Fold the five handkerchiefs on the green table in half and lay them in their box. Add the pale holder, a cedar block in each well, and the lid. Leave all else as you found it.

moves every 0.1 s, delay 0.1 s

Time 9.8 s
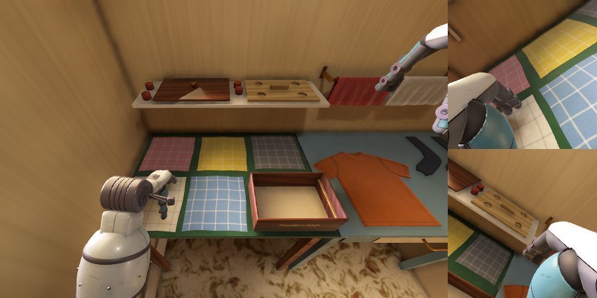C544 R589543329500600501500499600119t521486652i530630654m506630655e670516224 L447649337500600501501501400119t521513652i530370654m506370654e429660220 E500546

B477493500
B489497500
hold
hold
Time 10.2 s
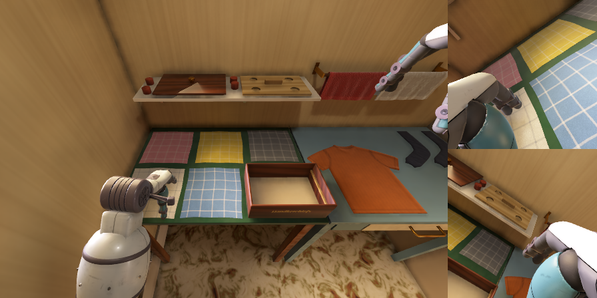C544 R589543329500600501500499600119t521486652i530630654m506630655e670516224 L447649337500600501501501400119t521514652i530370654m506370654e429660220 E500546

hold
hold
hold
hold
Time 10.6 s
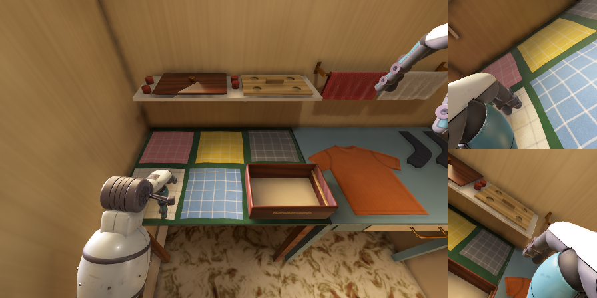C545 R589543329500600501500499600119t521486652i530630654m506630655e670516222 L447649337501600500501500400119t521513652i530370654m506370654e430660219 E500546

hold
hold
hold
hold
